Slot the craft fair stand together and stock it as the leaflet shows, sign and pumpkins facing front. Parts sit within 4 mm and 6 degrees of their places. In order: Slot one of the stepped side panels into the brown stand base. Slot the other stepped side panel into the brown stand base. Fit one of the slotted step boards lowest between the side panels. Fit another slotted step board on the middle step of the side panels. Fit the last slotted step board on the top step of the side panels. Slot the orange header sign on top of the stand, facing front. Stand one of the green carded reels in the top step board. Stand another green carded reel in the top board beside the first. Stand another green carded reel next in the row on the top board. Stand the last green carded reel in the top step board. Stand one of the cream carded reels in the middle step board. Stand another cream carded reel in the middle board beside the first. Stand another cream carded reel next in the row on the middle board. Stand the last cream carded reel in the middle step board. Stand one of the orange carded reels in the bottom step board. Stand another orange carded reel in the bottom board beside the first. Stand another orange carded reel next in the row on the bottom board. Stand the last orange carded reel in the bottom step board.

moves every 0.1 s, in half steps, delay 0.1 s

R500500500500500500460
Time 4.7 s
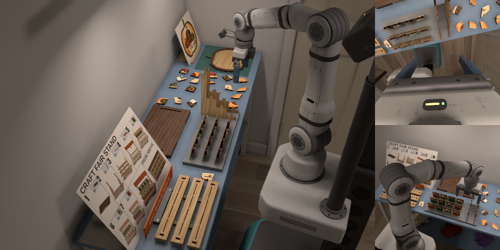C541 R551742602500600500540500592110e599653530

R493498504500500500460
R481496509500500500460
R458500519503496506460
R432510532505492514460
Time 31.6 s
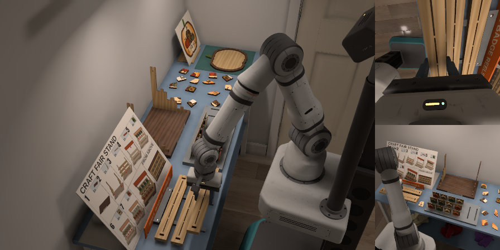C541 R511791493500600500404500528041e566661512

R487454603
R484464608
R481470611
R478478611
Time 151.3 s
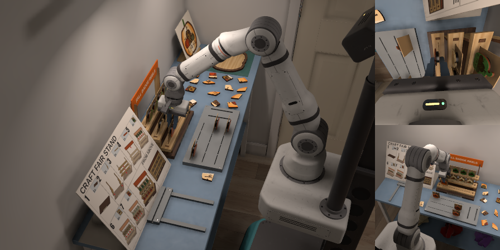C541 R483781569493600504404492528012e556666542

hold
hold
hold
R500504500
R500508500
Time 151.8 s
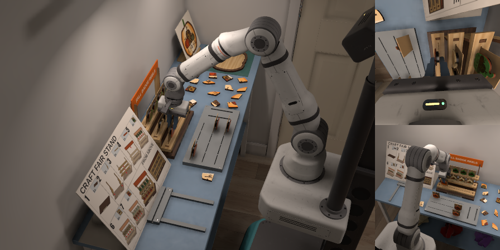C541 R483781569493600504404492528012e556667542

R500508500
R500506500
R501504499
R501504499
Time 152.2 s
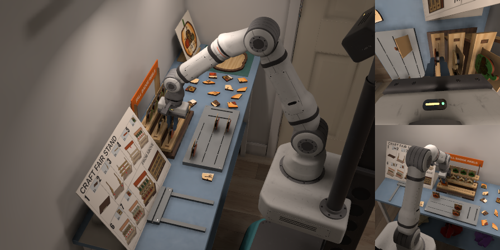C541 R483782569493600504404492528012e555667542

R500502500
R500504500
R500506500
R500508500
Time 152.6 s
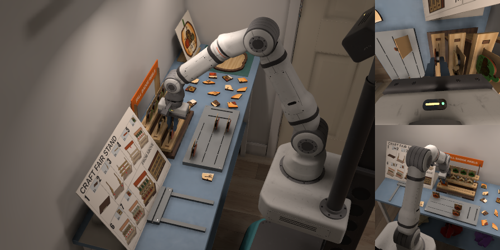C541 R483783569493600504404492528012e554667542

R500506500
R501508501
R500506500
R500506500
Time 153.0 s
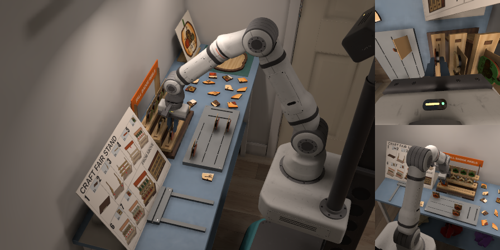C541 R483785569492600504404492528012e554668543

hold
hold
R500502500500500500514
hold
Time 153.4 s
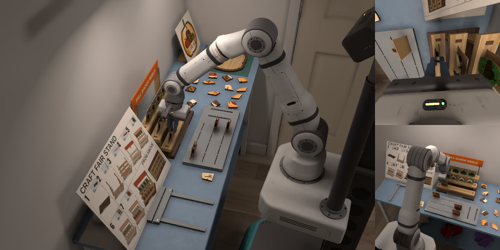C541 R483785569492600504404492528012e553668543

hold
hold
R500496500
R503486500
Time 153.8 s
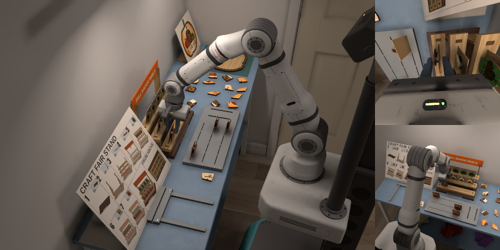C541 R483785569492600504404492528026e553668543

R503474500
R506460497
R507452496
R522462486
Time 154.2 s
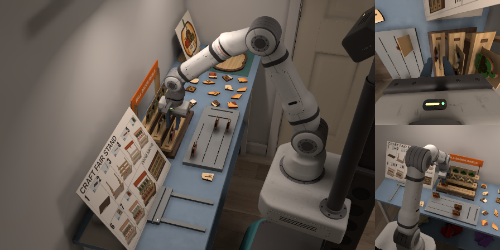C541 R484778569492600504404492528026e558665541

R541484474
R560508459
R572524451
R571532453
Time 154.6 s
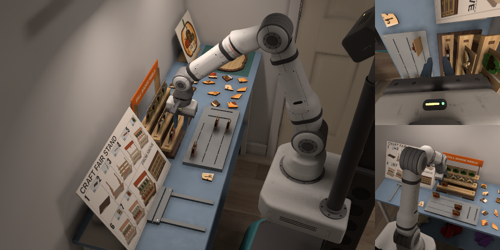C541 R495779561492600504404491528026e566661537

R560534462
R543530473
R526524482
R513518491
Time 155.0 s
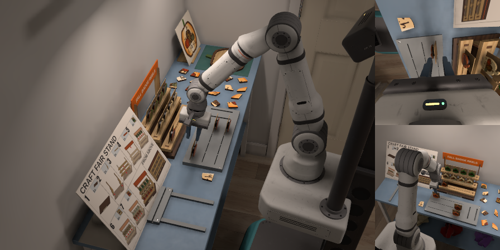C541 R504785555492600504404491528026e569659535

R504512496
R501506499
R500502500
hold
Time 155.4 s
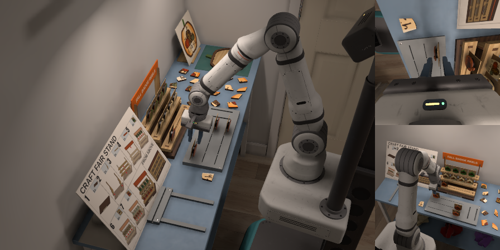C541 R505787555492600504404492528026e568660535

hold
hold
R500514500
R499526501
R497534500
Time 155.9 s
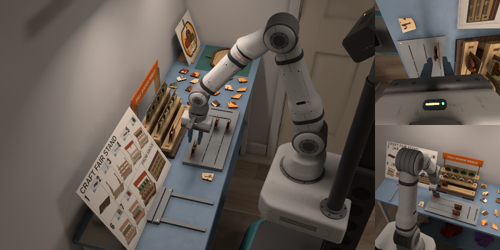C541 R505788555492600504404492528026e567660535

R497530500
R499518501
hold
R500500500
